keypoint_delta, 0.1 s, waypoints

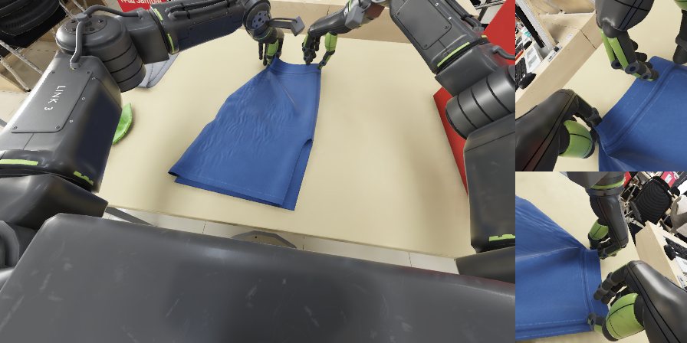R 165 371 542, -1 100 0, -78 -1 62, 20, tips 16 29 124, 21 64 125, 4 65 125, -13 65 122, -28 68 109. L 46 408 580, 1 100 0, -43 0 -90, 0, tips 5 -56 117, 21 -42 120, 4 -64 128, -12 -50 121, -28 -53 109. Base. Head 9 63. Camera 428, 0 89 45, 100 0 0

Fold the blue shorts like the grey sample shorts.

R486517510496501505504500497t499500500i500501500m500499500r500500500l500500500 L499502499500501501501501500t514483490i499506496m501517492r500499500l500499500 B500500500 E502499
